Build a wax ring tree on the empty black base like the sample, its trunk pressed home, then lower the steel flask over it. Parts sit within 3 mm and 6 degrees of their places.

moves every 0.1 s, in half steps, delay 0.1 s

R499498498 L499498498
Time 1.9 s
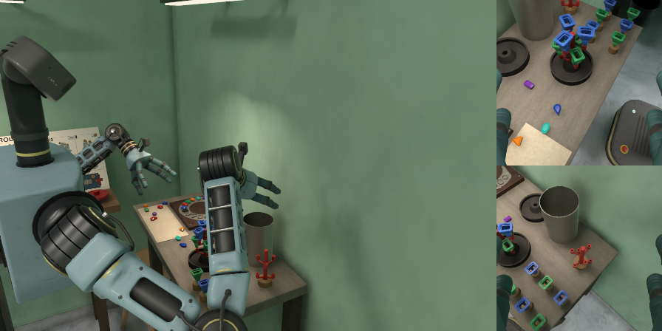C521 R502598454527563573595495469112t519434631i519566631m481566631r481434631e488617359 L427624530567559455447495415112t519566631i519434631m481434631r481566631e335631520

R499494498 L499494498
R499480498e500482500 L499480498e501482502
R498462497e500464500 L499462498e501464502
R498442497e501446502 L499444498e501446502
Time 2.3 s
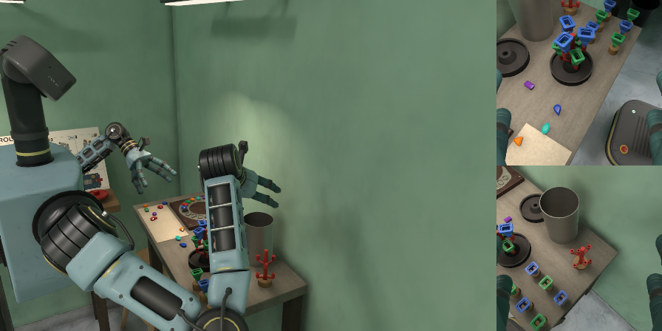C521 R502595454527563573595495469112t519434631i519566631m481566631r481434631e489615360 L427621531567559455447495415112t519566631i519434631m481434631r481566631e335629520

R498432497e503438505 L498432497e501438504
R499432498e503438505 L498432497e501438504
R499440498e501442502 L499438498e501440502
R499448498e498446497 L499448498e500446497
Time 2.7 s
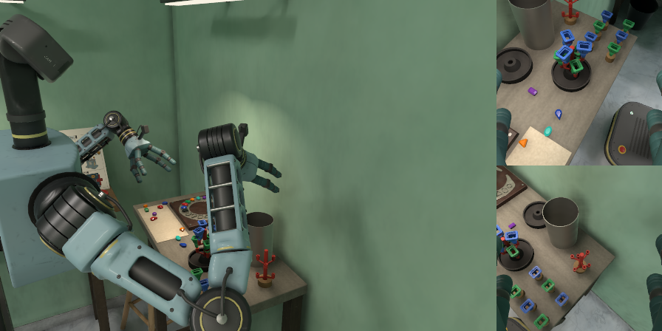C521 R502585454527563573595495469112t519434631i519566631m481566631r481434631e489605360 L427611530567559455448495415112t519566631i519434631m481434631r481566631e335619521

R499462498e494458495 L499462498e498456494
hold
hold
hold
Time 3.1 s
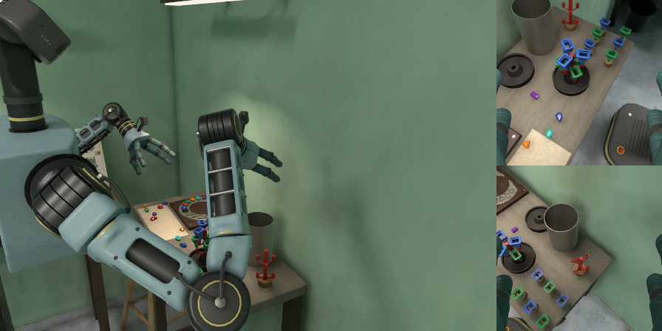C521 R502580454527563573595495469112t519434631i519566631m481566631r481434631e488599359 L427606530567559455448495415112t519566631i519434631m481434631r481566631e335613520

hold
L476536490
L453574479
L432608470
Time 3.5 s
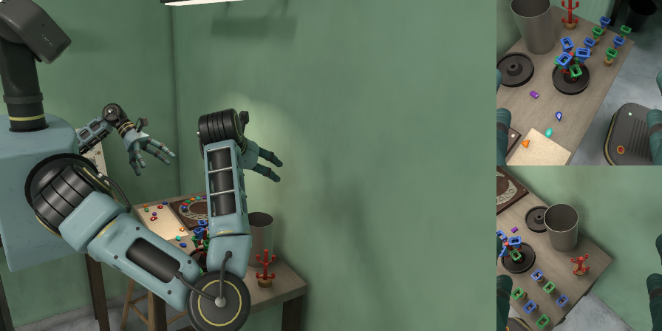C521 R502580454527563573595495469112t519434631i519566631m481566631r481434631e488599359 L424611530567559455448495415112t519566631i519434631m481434631r481566631e332616516

L424618465
L423624466
L424626468
L425624470
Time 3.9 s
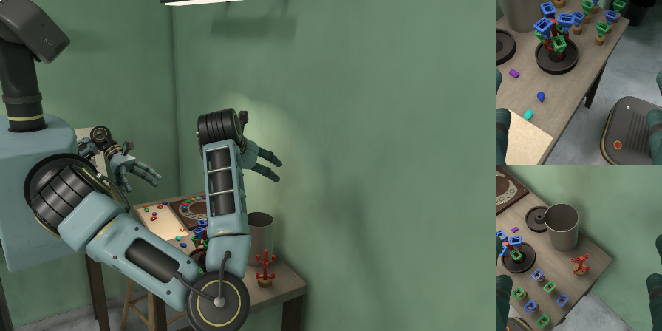C521 R502580454527563573595495469112t519434631i519566631m481566631r481434631e488599359 L412631524568558455448496415112t519566631i519434631m481434631r481566631e323621498

L429614469
L448580478
L471544486
hold
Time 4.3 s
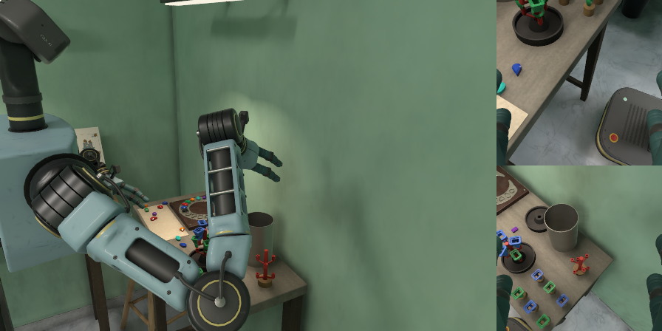C521 R502580454527563573595495469112t519434631i519566631m481566631r481434631e488599360 L403646521568559455448495415112t519566631i519434631m481434631r481566631e318621486

hold
hold
hold
hold
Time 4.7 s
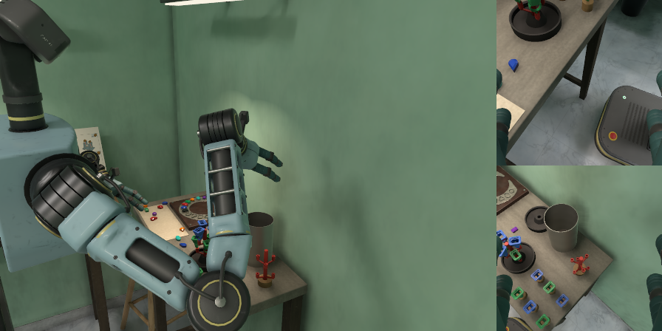C521 R502580454527563573595495469112t519434631i519566631m481566631r481434631e488599360 L403646521567559455448495415112t519566631i519434631m481434631r481566631e318621486

hold
L498496497
hold
hold
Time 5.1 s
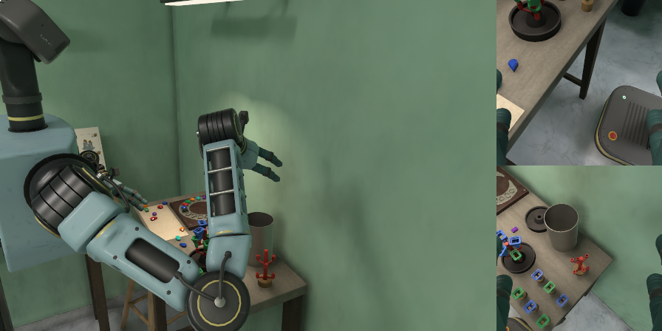C521 R502580454527563573595495469112t519434631i519566631m481566631r481434631e488599360 L403646521567559455448495415112t519566631i519434631m481434631r481566631e318621486

hold
hold
B501505500
B503513500
B505524500
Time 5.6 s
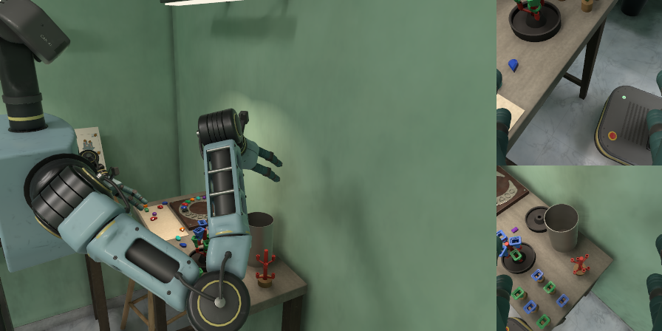C521 R502580455527563573595496469112t519434631i519566631m481566631r481434631e488599361 L403645521567560456448495415112t519566631i519434631m481434631r481566631e317621488

B508533501
B510542501
L495502506 B512549501
B513556500
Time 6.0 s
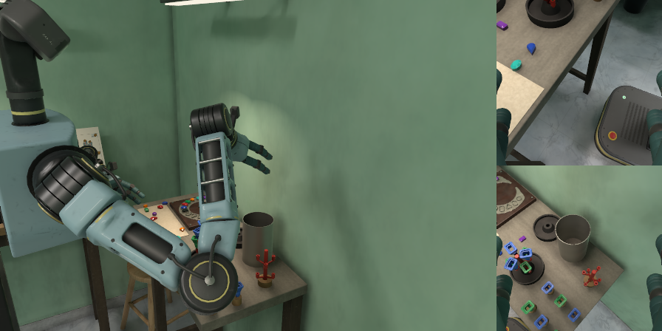C521 R495580471527563573595495469112t519434631i519566631m481566631r481434631e481599377 L395646538567559455448495415112t519566631i519434631m481434631r481566631e311621503

B514561501
B514566501
B515568501
L496500501 B516569501
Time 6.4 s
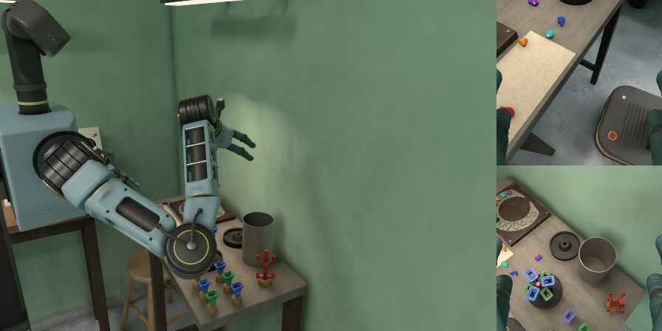C521 R484580496527563573595496469112t519434631i519566631m481566631r481434631e470599402 L384646562567559456448495415112t519566631i519434631m481434631r481566631e300621527

B516568501
B515566501
B514562501
B513557501
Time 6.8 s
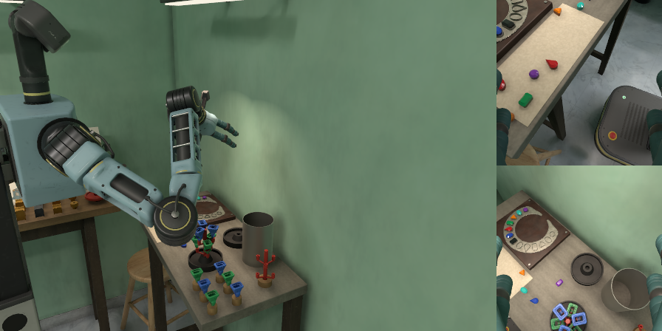C521 R472580522527563573595495469112t519434631i519566631m481566631r481434631e460599427 L373646588567559456448495415112t519566631i519434631m481434631r481566631e288621553

B511551501
B510544501
B508535500
B506526500
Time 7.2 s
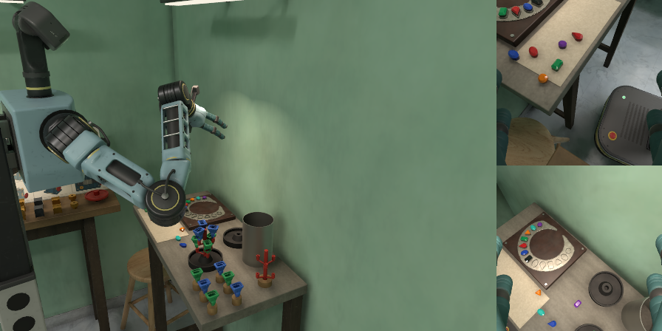C521 R464580540527563573595495470112t519434631i519566631m481566631r481434631e452599445 L364646606568559456448495415112t519566631i519434631m481434631r481566631e280621570

B504516500
hold
hold
hold
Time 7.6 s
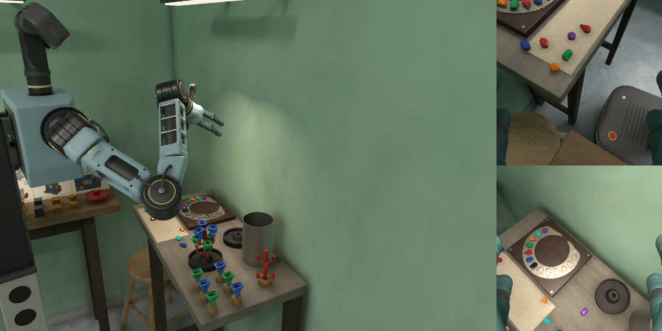C521 R463580544526563573595495470112t519434631i519566631m481566631r481434631e450599449 L363646609567559456448495415112t519566631i519434631m481434631r481566631e279621574

hold
hold
hold
R494498502501500502500
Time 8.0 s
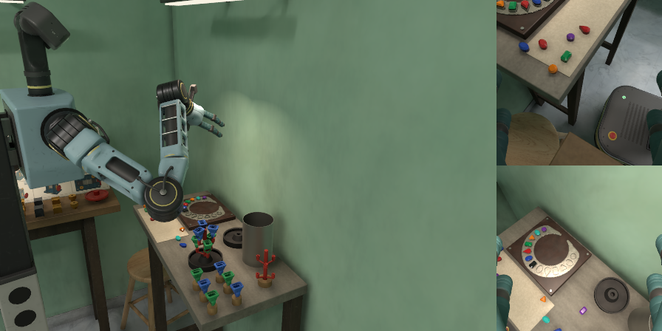C521 R463580543526563573595495470112t519434631i519566631m481566631r481434631e450599449 L363646609567559456448495414112t519566631i519434631m481434631r481566631e279621574

R488498504507500510500
R474498511517498527500e493508497
R455494522527496549500e490514492
R437486532539496576500e484520487
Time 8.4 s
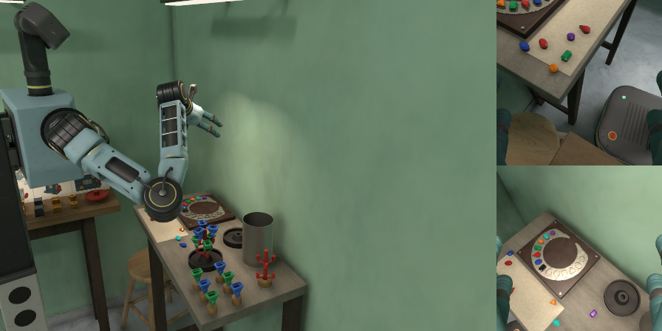C521 R459580545518560577595509470112t519434631i519566631m481566631r481434631e450600449 L363646609567559456448495414112t519566631i519434631m481434631r481566631e279621574

R422468535548496603500e478528486
R414444531557498633500e468536483
R422412518561498663500e462540478
R448382500564498692500e454544473
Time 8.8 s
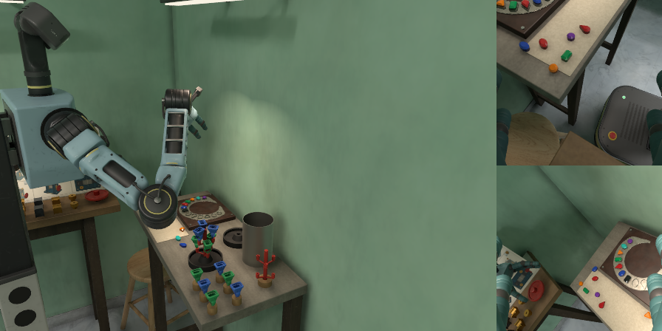C521 R446572551484536592567572483112t519434631i519566631m481566631r481434631e446605446 L363646609567559456448495415112t519566631i519434631m481434631r481566631e279621574

R494358475563496718500e448544468
R555350446563492742500e441546465
R627362416564486761500e435544463
R696400386572478772500e428542460
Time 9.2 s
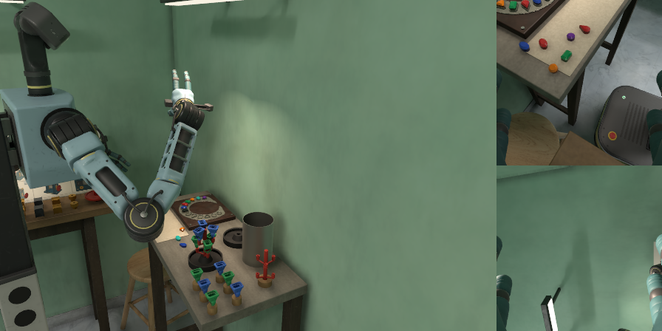C521 R449548545477471593449585514112t519434631i519566631m481566631r481434631e437612440 L363646609567559456448495415112t519566631i519434631m481434631r481566631e279621574

R752460357583474777500
R779538333596474775500
R773616318608478769500
R737682311621488755500e422516455
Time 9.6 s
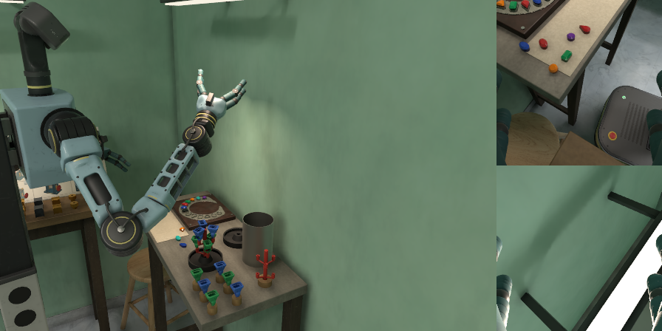C521 R493546521545443569417446509112t519434631i519566631m481566631r481434631e425616432 L363646609567559456448495415112t519566631i519434631m481434631r481566631e279621574

R680730317625502737500e426508457
R614752329624516718500e430502459
R549752351615528698500e435498463
R495732374603538677500e443494467
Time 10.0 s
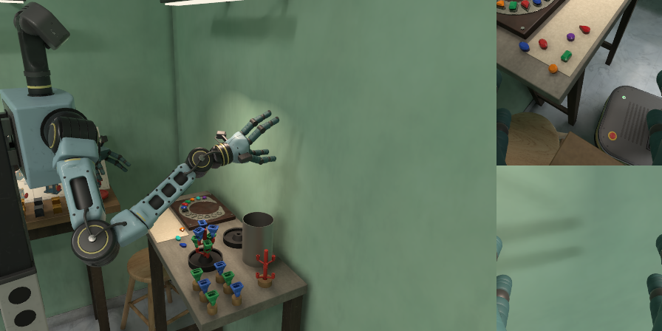C521 R518585492590499544523415452112t519434631i519566631m481566631r481434631e414616425 L363646609567559456448495415112t519566631i519434631m481434631r481566631e279621574

R456700399587542654500e450490471
R435664421571540631500e460488474
R429626440553536607500e469486477
R434590458538528581500e477488482
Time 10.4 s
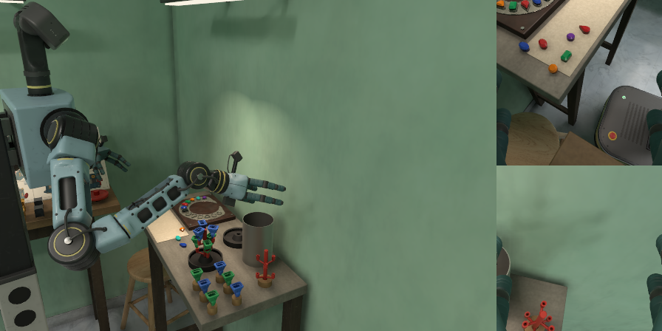C521 R510615478578550537553478418112t519434631i519566631m481566631r481434631e406615420 L363646609567559456448495415112t519566631i519434631m481434631r481566631e279621574

R450556474524520554500e486488488
R471530486512512531500
R485512493
hold
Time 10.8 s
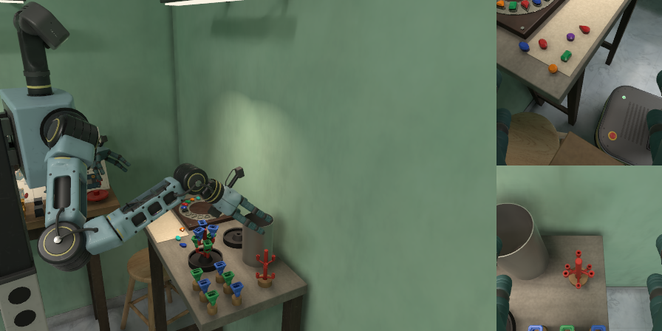C521 R504623475568564537548500412112t519434631i519566631m481566631r481434631e404613419 L363646609567559456448495414112t519566631i519434631m481434631r481566631e279620574

hold
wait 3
Re502508506
Re501530529
Re499554554
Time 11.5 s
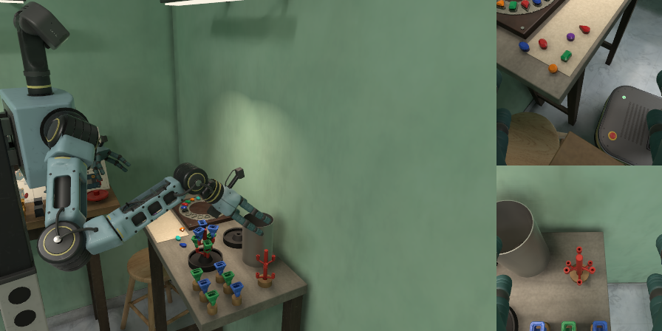C521 R503623474568564536548500412112t519434631i519566631m481566631r481434631e404615420 L363646609567559456448495414112t519566631i519434631m481434631r481566631e279621574

Re498566577
Re501566585
Re503546567
hold
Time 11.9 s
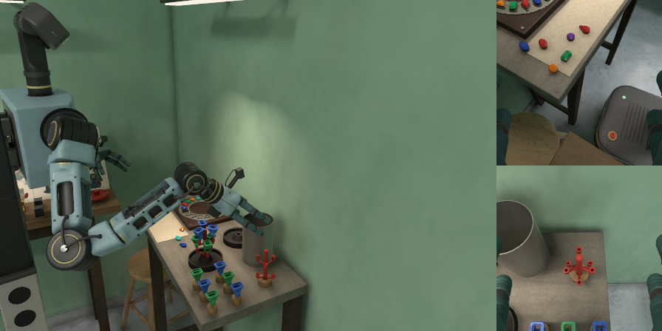C521 R503623474568564536548500412112t519434631i519566631m481566631r481434631e403625432 L363646609567559456448495414112t519566631i519434631m481434631r481566631e279621574

hold
hold
R500502500t500501500i500499500m500499500r500501500
R505512504t500512500i500488500m500488500r500512500
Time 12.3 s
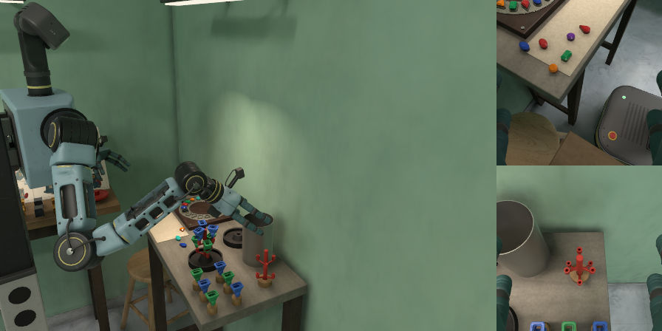C521 R504623474568564536548500412112t519434631i519566631m481566631r481434631e404626433 L363646609567559456448495414112t519566631i519434631m481434631r481566631e279621574

R514528510
R529552516502500499500t500511500i500489500m500489500r500511500
R541572523t500511499i500490499m500490499r500510499
R547584525503500498500t500511500i500489500m500489500r500511500
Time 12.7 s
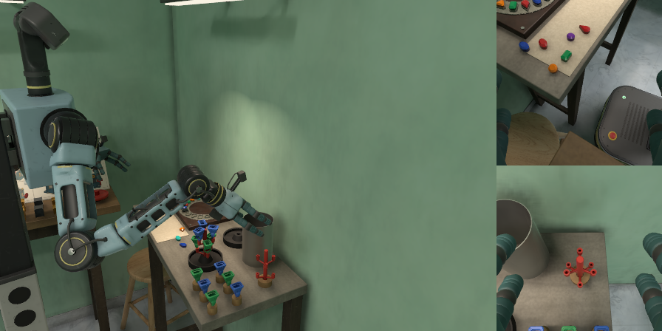C521 R507628476568564537548500412091t519447631i519554631m481554631r481446631e404627436 L363646609568559456448495414112t519566631i519434631m481434631r481566631e279621574

R548586527502500496500t500511500i500489500m500489500r500511500
R543580523t500512500i500488500m500488500r500512500
R535568519t500512500i500489500m500489500r500511500
R526554513t500512500i500489500m500489500r500511500
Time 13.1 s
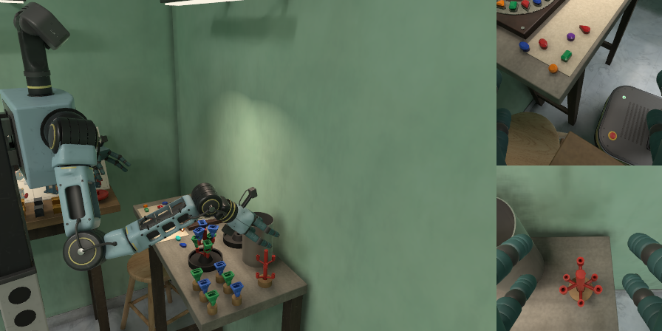C521 R515642480569563537548500412064t519461631i519541631m481541631r481459631e406629440 L363646609567559456448495414112t519566631i519434631m481434631r481566631e279621574

R517540507t500512500i500488500m500488500r500512500
R510524503t500512500i500488500m500488500r500512500
Rt500511500i500488500m500488500r500512500
R500502500502500499500t500505500i500489500m500489500r500511500
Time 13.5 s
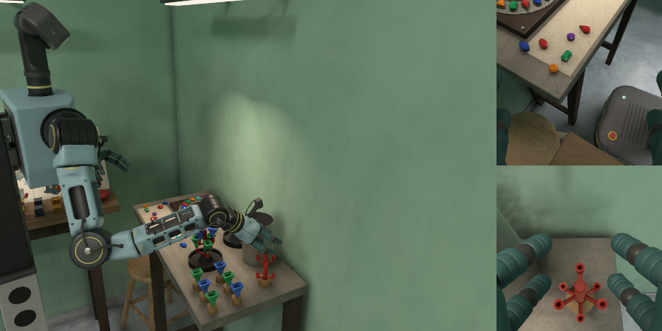C521 R518648482569562537548500412036t519476631i519528632m481528631r481472631e407629442 L363646609567559456448495414112t519566631i519434631m481434631r481566631e279621574

Rt500504500i500494500m500494500r500506500
Ri500498499m500498499r500502499
Rt500506499i500494498m500494498r500506498
Rt500501500i500498500m500498500r500502500
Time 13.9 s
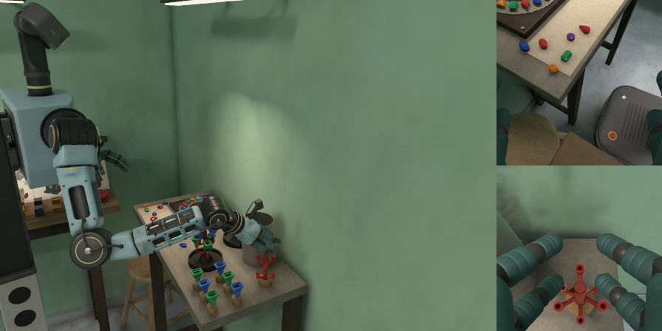C521 R518648482569562538548501412023t519481631i519521631m481521631r481479631e407629442 L363646609567559456448495414112t519566631i519434631m481434631r481566631e279621574

hold
R498498497
hold
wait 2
R499508498
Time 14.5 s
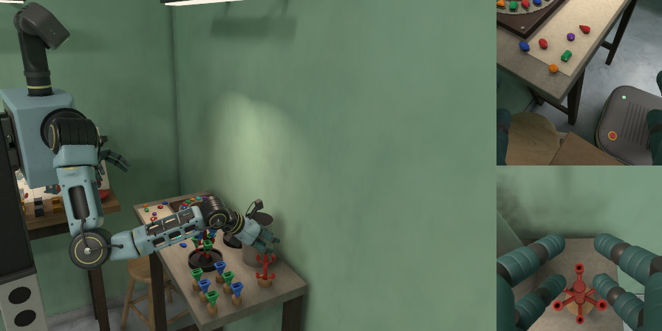C521 R518648482569562538548501412021t519482631i519519631m481519631r481481631e407629442 L363646609567559456448495414112t519566631i519434631m481434631r481566631e279621574

R499516498499502498500
R499522498
R497522500
R498516501
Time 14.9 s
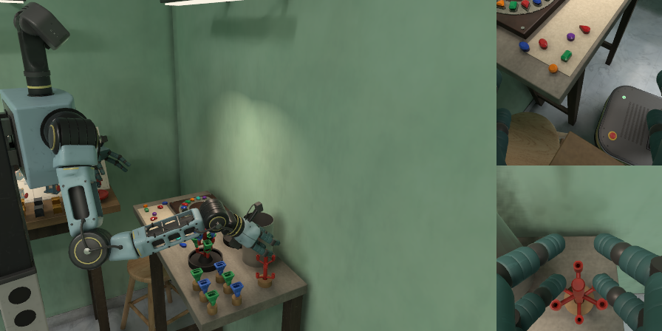C521 R518651482570562537547500412021t519482631i519519631m481519631r481481631e406630442 L363646609567559456448495414112t519566631i519434631m481434631r481566631e279621574

Rt500505500i500494500m500494500r500505500
R499504498
R499502498t500505500i500494500r500506500
Rt500505500i500494500m500494500r500506500
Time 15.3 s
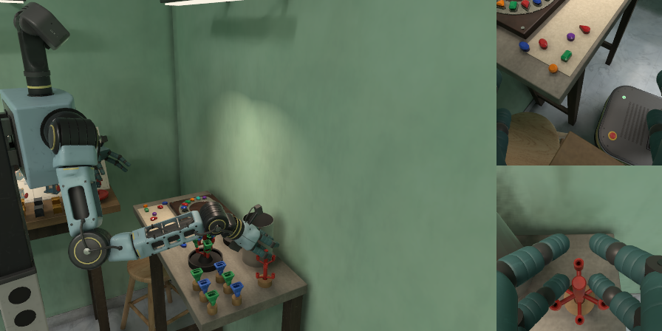C521 R518653482570562537547500412011t519487631i519514631m481514631r481485631e406630443 L363646609567559456448495414112t519566631i519434631m481434631r481566631e279621574

Rt500505500i500494500m500494500r500505500
Rt500505500i500494500m500497500r500503500
Rt500506500i500494500m500500499r500501500
Rt500501499i500498499m500496498r500504498
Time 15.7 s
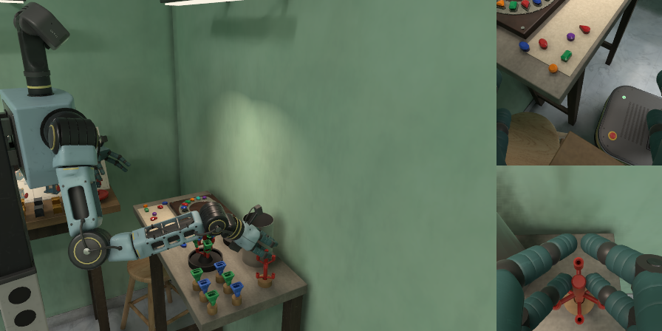C521 R518653482570562537547500412000t519492631i519507631m481512632r481487632e406630443 L363646609567559456448495414112t519566631i519434631m481434631r481566631e279621574

Rt500502498i500496497m500492497r500508497
R499486498i500496497
R499462498t500502499
R498426501i500497499
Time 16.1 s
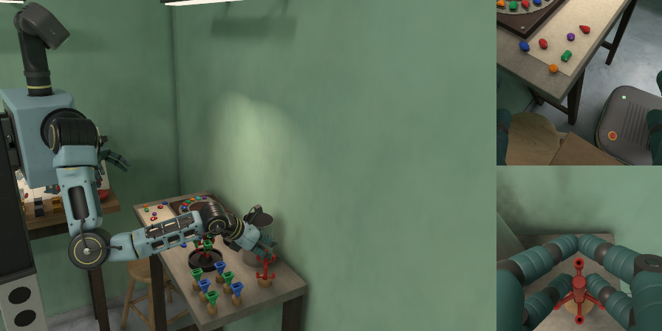C521 R518651482570562537547500412000t519493630i519506630m481512631r481488632e406630443 L363646609567559456448495414112t519566631i519434631m481434631r481566631e279621574

R496392505e528484485
R495368513
R491358526
R484360543
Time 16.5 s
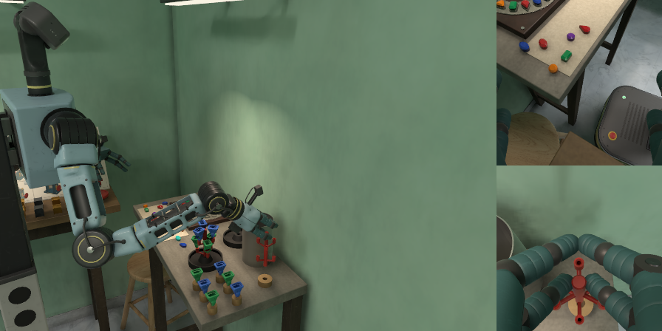C521 R517632483570562537547500412000t519493630i519506630m481512632r481488632e412627441 L363646609567559456448495415112t519566631i519434631m481434631r481566631e279620574

R476368563
R468384583
R462402603e565482530
R457428616e559486539
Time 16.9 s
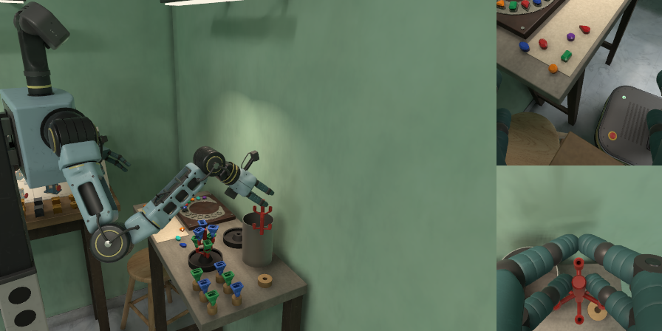C521 R513613496570562536547500412000t519493630i519506630m481512632r481488632e422625444 L363646609567559456448495414112t519566631i519434631m481434631r481566631e279620574

R452454629502498499500e550490550
R451484635e535500561
R449510636e519508565
R450538631e501516563
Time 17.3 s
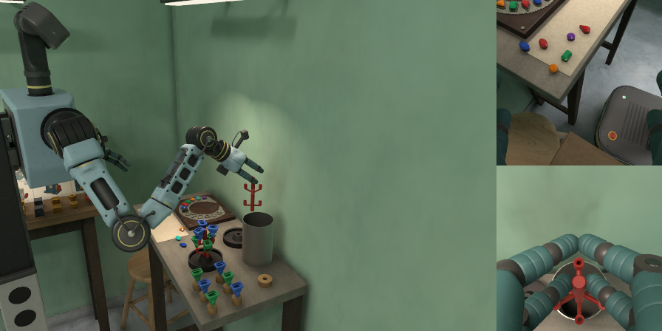C521 R505608517570562537547499412000t519493630i519506630m481512632r481488632e429624453 L363646609567559456448495414112t519566631i519434631m481434631r481566631e279621574

R453564621e483522556
R460588606e469526544
R467610589e459528529
R474624567e453526516
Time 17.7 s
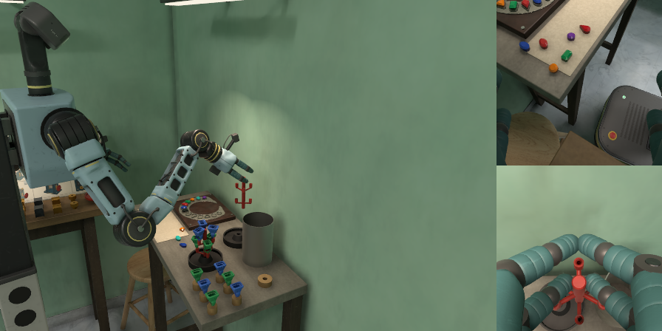C521 R499620536570561537547500412000t519493630i519506630m481512632r481488632e426628461 L363646609567559456448495414112t519566631i519434631m481434631r481566631e279621574

R479630547e451524503
R485622528e455520495
R492604513e465514493
R497574502
